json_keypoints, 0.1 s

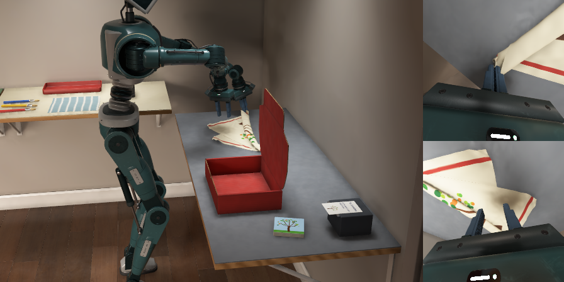R 443 45 97, 12 1 -99, -77 63 -9, 42. L 590 282 31, 24 1 -97, -86 -46 -22, 2. Base. Camera 35 -2467 996, 13 92 -38, 99 -14 -1
{"right": {"points": [428.4, 44.3, 215.8, 466.8, 25.4, 99.5, 418.6, 64.7, 93.9]}, "left": {"points": [561.4, 280.4, 147.6, 580.5, 276.6, 28.7, 599.4, 286.8, 33.5]}, "base": [0.0, 0.0, 0.000]}

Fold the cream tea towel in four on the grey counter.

{"right": {"points": [411.9, 90.4, 209.5, 446.8, 75.7, 91.5, 392.3, 106.0, 88.1]}, "left": {"points": [564.9, 280.5, 150.5, 580.4, 278.6, 31.0, 600.2, 284.9, 35.3]}, "base": [0.1, 0.2, 0.000]}
